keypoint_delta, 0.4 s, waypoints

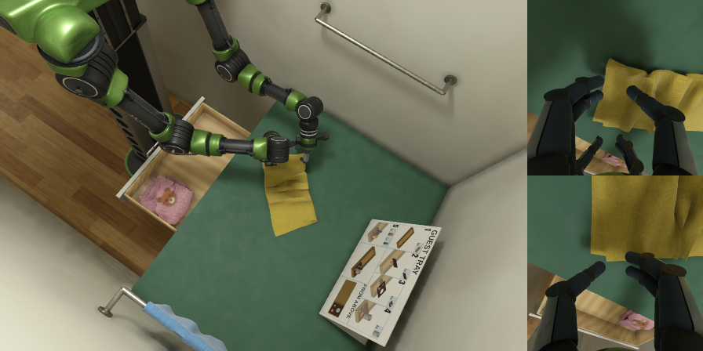R 134 1309 546, 0 100 0, 13 0 -99, 27, tips 0 -22 144, 12 22 146, -12 22 146. L 265 1305 563, 0 100 0, 13 0 -99, 32, tips 0 25 146, 12 -23 147, -12 -24 146. Base. Camera 2170, 8 94 33, 100 -9 0

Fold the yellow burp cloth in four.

R500501503499500505500500496t500497501i500502501m500502500 L499501503501501496500500504t500501500i500500500m500500500 B500500500
